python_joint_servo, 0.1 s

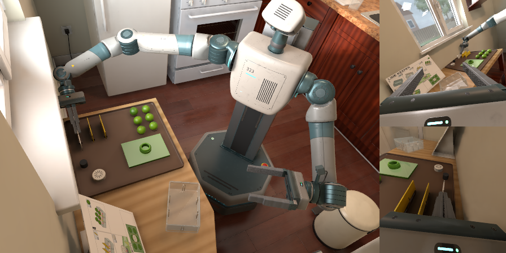R joints 78 70 -94 52 -23 68 -95, 673 -588 53, 49 69 -53, 82 -57 1, 2. L joints 34 30 1 116 -83 71 -44, 608 161 262, 36 -93 -7, -90 -33 -29, 128. Torso joints 555. Base. Camera 1144 147 1041, -60 -26 -75, -51 85 11
right.servo_j([1.370, 1.221, -1.644, 0.910, -0.398, 1.192, -1.654])
right.gripper.move(0.002)
left.servo_j([0.592, 0.524, 0.019, 2.016, -1.456, 1.242, -0.764])
left.gripper.move(0.128)
torso.move(0.555)
base.move(0.000, 0.000, 0.000)

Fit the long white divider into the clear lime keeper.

right.servo_j([1.377, 1.223, -1.645, 0.911, -0.402, 1.200, -1.645])
right.gripper.move(0.000)
